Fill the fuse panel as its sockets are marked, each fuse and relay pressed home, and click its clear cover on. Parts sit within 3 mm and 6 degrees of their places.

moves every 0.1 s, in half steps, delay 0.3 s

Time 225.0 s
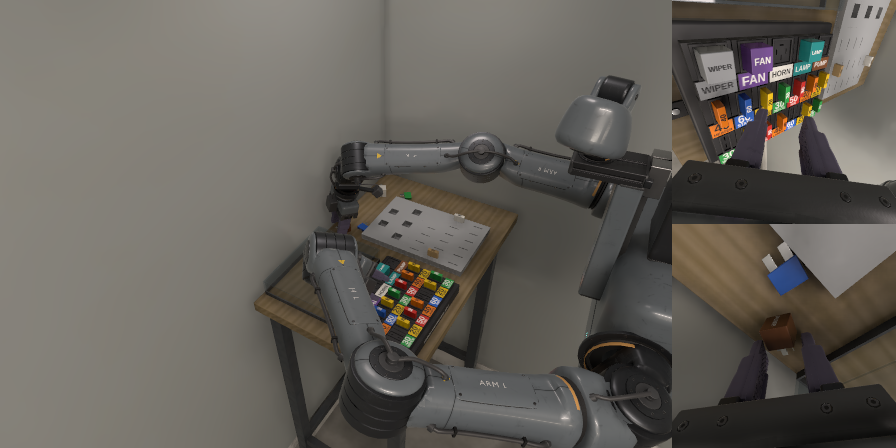C540 R492735527481597514532520407033e576660492 L515708446555570545549429550037e510649342

hold
hold
hold
hold
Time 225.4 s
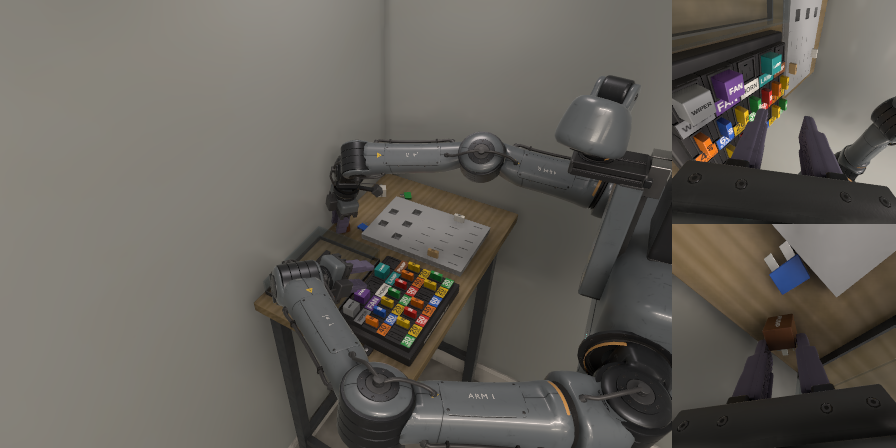C540 R492735527481597514532520407029e576659491 L509704450568547556536412530037e508659343

hold
R502488499
R501470497
R501448496500496500500
R503438491501486497500
R512452473503460495500 L500500500
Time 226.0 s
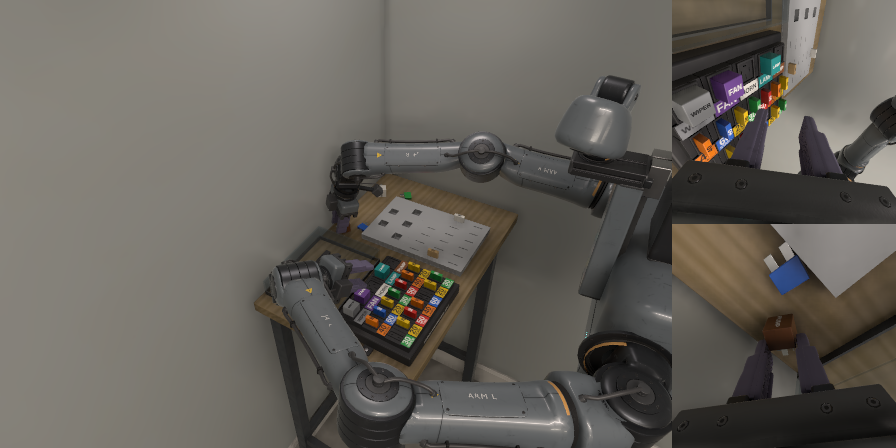C540 R492735527481597514532520407029e576659491 L509704450568547556536412530037e508659343

R520474453506432494500
R526484439508410493500
R529486427508396493500
R529486421509392495500
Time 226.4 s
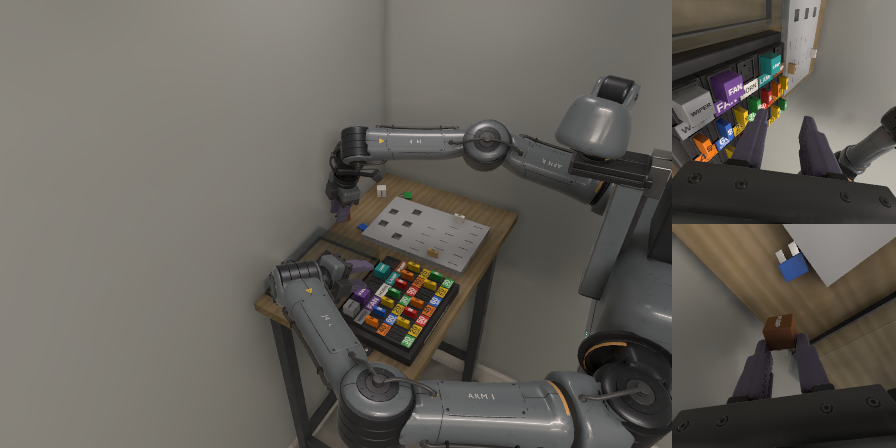C540 R493723525481597513540520411029e579650493 L509704450568547556536412530037e508659343

R530486420510390499500
R532488424511390501500
R532488424511390503500e530472515
R529486423513390506500
